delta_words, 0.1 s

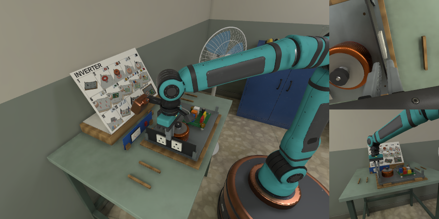R 15 461 471, 1 100 0, -48 0 -88, 11. Base. Camera 1385, -1 58 82, 100 1 0

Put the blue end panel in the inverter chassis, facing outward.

R left 3 up 19 away 3 cw 2 B500500500
